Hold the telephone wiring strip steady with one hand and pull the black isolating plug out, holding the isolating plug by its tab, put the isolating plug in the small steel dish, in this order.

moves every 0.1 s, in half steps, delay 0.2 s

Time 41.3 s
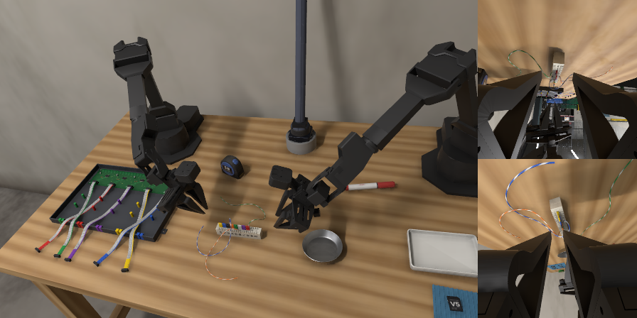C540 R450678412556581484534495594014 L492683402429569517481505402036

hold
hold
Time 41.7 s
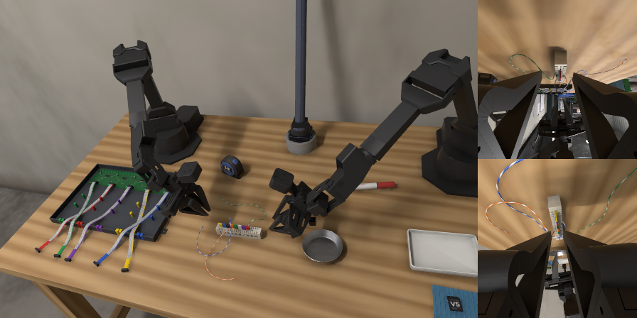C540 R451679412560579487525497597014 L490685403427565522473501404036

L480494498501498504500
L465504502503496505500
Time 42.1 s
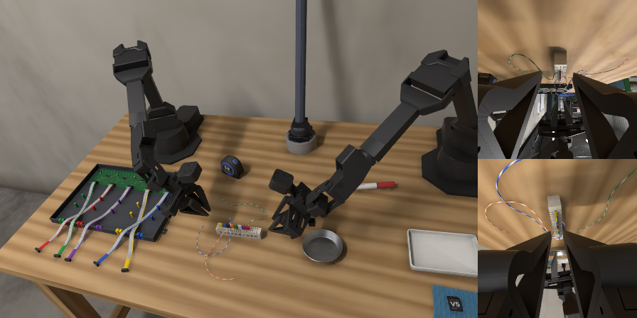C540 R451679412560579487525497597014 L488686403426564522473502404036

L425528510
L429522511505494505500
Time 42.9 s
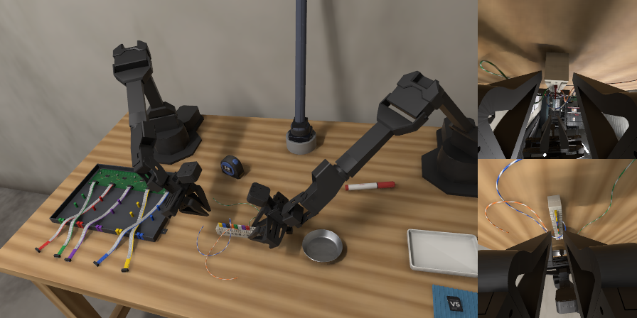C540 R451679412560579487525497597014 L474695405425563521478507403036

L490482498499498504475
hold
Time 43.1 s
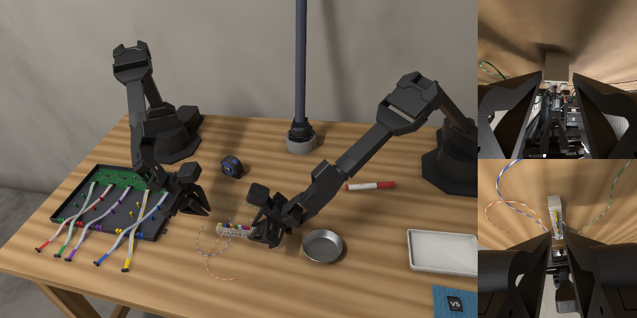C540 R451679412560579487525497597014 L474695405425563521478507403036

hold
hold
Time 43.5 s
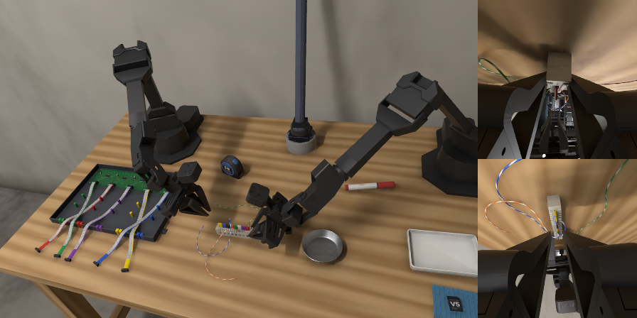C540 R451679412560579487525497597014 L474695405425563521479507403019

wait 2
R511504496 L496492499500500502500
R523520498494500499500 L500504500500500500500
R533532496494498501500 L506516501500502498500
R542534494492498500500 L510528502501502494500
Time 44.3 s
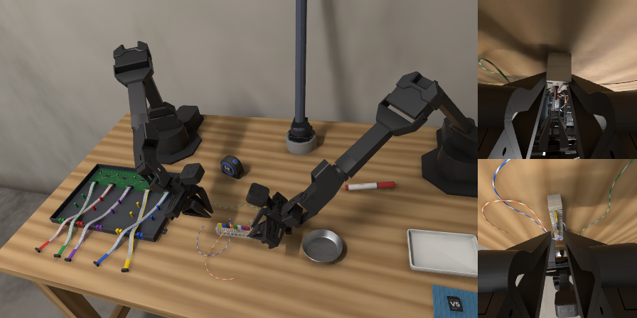C540 R454682412560579485524500597014 L474695405425563521479507403019

R532506484490498500500
R526498482
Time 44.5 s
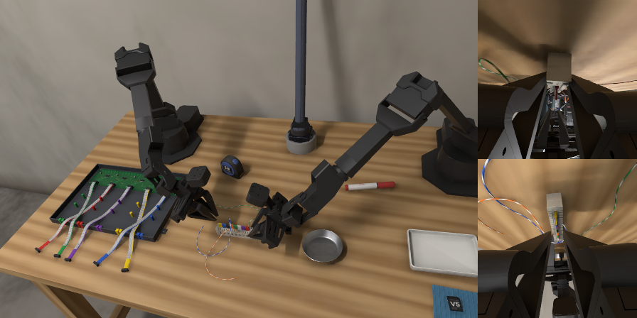C540 R457685411560579484524502597014 L474695405425563521479507403019

hold
R513488486492500499500
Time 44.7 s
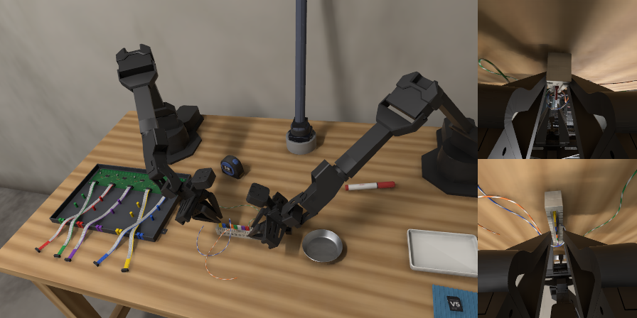C540 R459687411559579484523503597014 L474695405425563521479507403019

hold
L516540503500502490500
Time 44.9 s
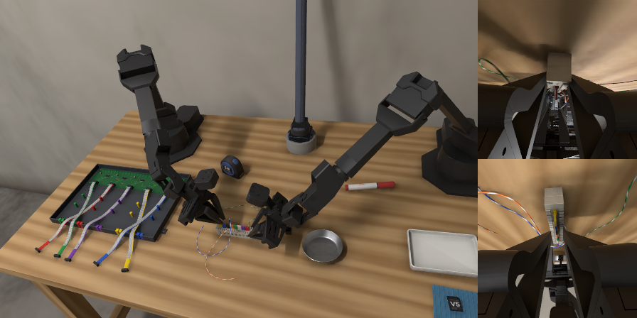C540 R460687410559579483523504597014 L474695405425563521479507403019

hold
hold
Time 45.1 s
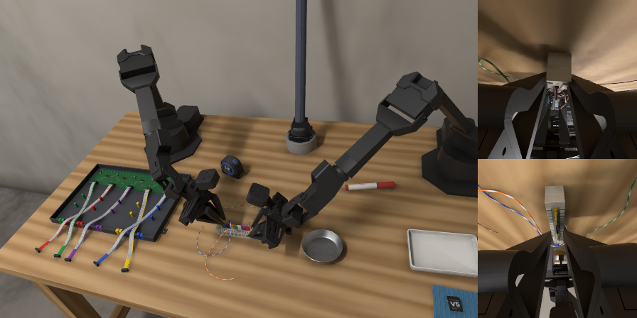C540 R460687410559578482523505597014 L474695405425563521479507403019

R512492492
R518498491
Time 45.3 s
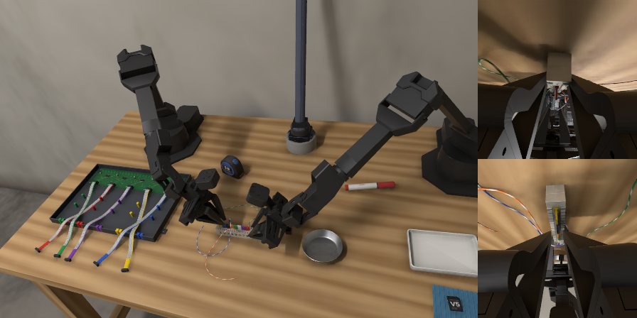C540 R460687410559578482523505597014 L474695405425563521479507403019

R520502490
R520500490498502498500
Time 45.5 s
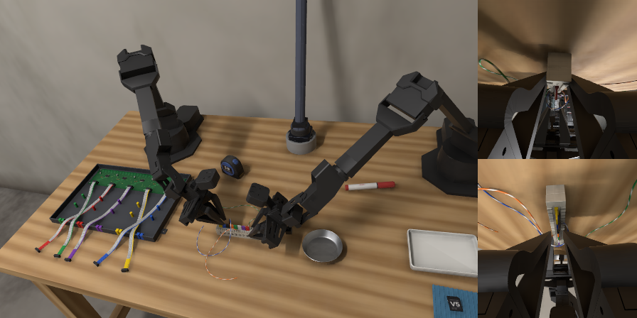C540 R461687410559578482523505597014 L474695405425563521479507403019

hold
hold
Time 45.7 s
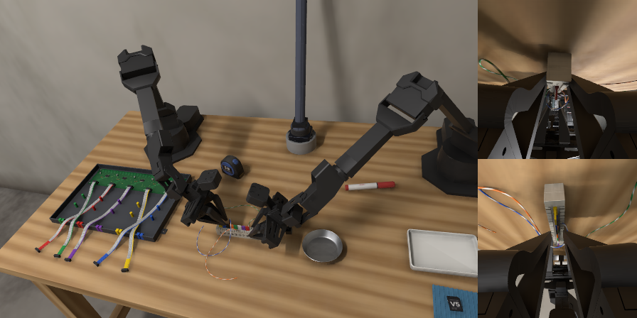C540 R462688410559578482523504597014 L474695405425563521479507403019

R508488489
hold
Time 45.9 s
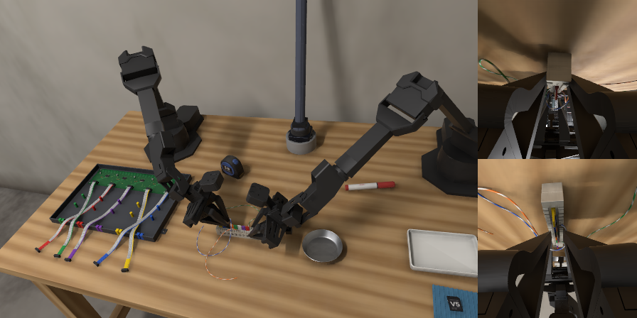C540 R463689410559578483523504597014 L474695405425563521479507403019

hold
R507486487494500499500
R508484487
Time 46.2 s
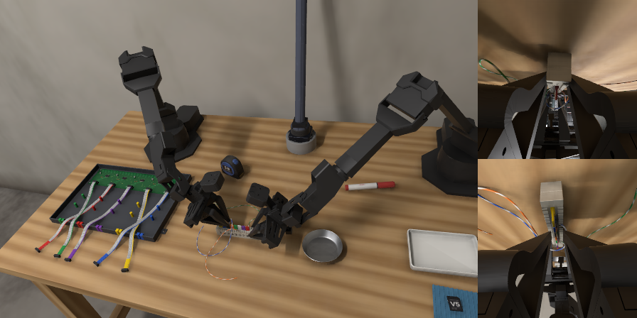C540 R463689410560578483524504597014 L474695405425563521479507403019

hold
hold
R506486489
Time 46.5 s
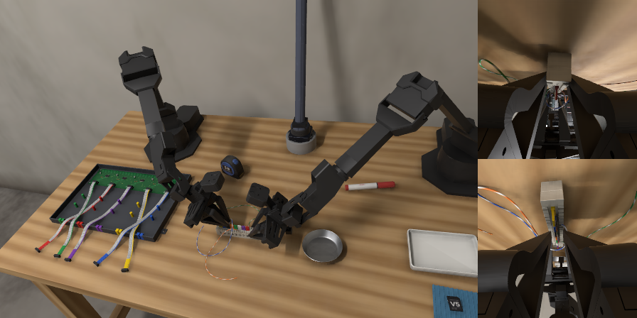C540 R463689409559578482524504597014 L474695405425563521479507403019

hold
hold
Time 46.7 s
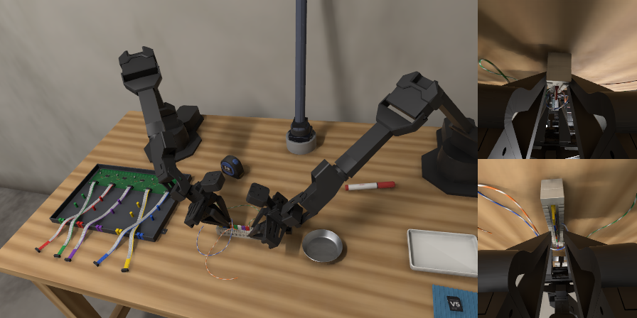C540 R463689409560578482523504597014 L474695405425563521479507403019

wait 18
R504486491496500499486
hold
hold
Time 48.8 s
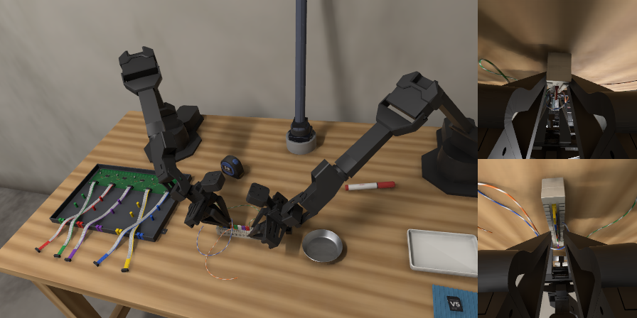C540 R463689409560578482523504597014 L474695405425563521479507403019

hold
hold
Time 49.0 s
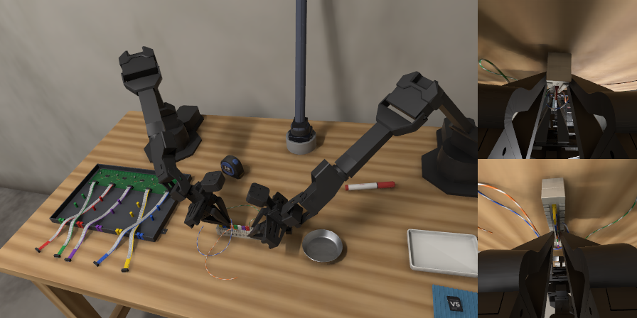C540 R463689409559578482523505597002 L474695405425563521479507403019

hold
R504464489493500497500
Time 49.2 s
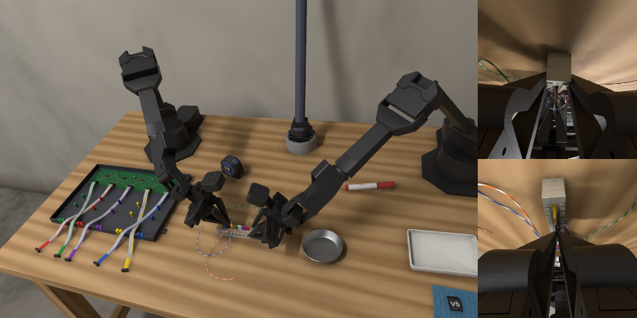C540 R463689409559578482523505597001 L474695405425563521479507403019

R504442489489498496500
R504430489
R504422489
R502410488
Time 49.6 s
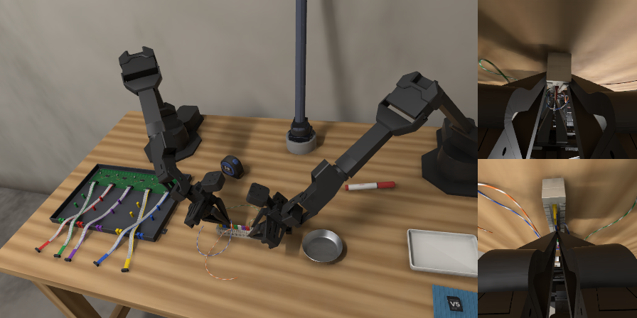C540 R463689409559579482523505597001 L474695405425563521479507403019

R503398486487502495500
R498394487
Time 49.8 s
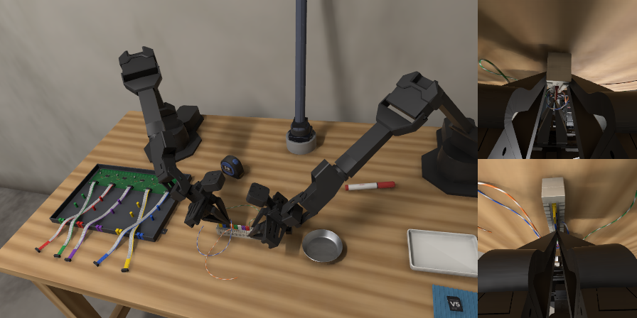C540 R463688409559579483522504597001 L474695405425563521478507403019

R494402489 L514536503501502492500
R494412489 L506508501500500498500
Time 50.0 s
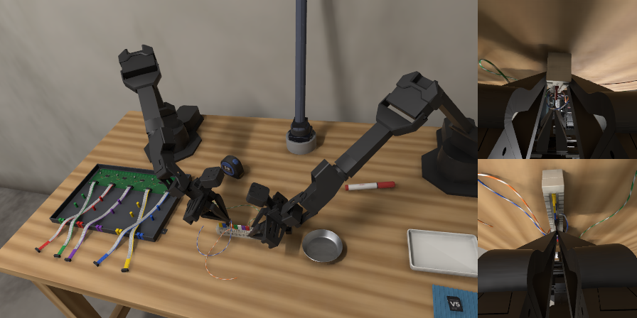C540 R463683409560578482523505597002 L474695405425563521478507403019

R494422489 L498482498499500504500
R498434489 L498476498
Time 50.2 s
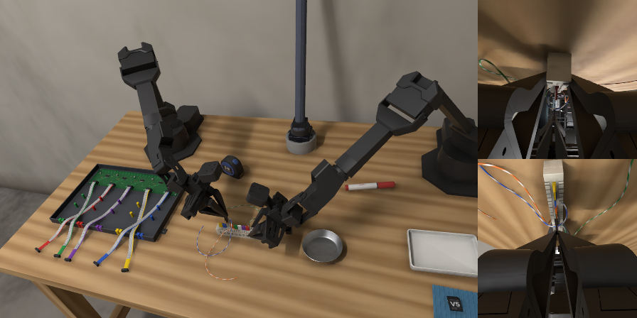C540 R463679409560578482523505597001 L474695405425563521478507403019

hold
L498474498
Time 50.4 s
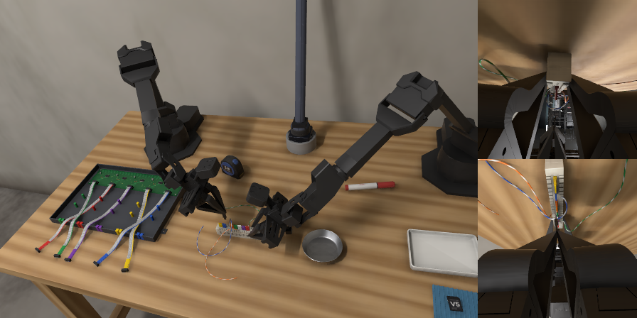C540 R462677409559578482523505597001 L474695405425563521478507403019

hold
L498474498499500504516
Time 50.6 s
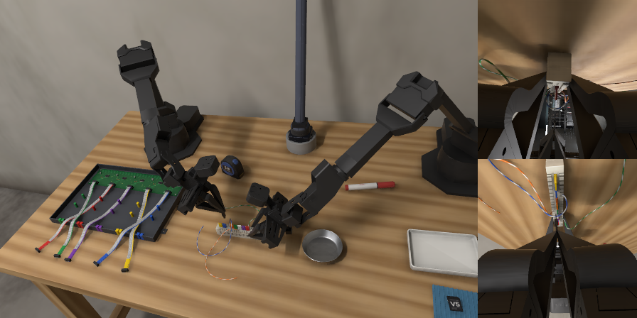C540 R462676409559578482523505597001 L474695405425563521478507403019

R502448490
R506444491491502496500
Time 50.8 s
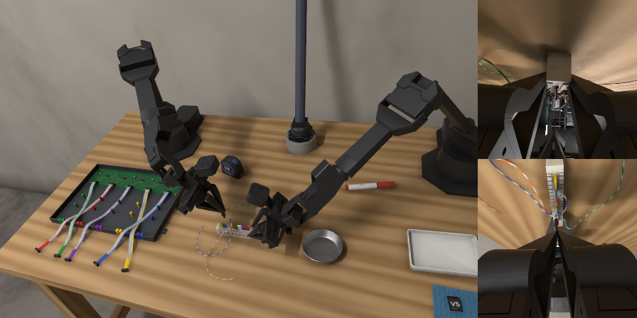C540 R462676409559578482523505597001 L474695405425563521478507403019

R512438488 L496474499
R521432486493504495500
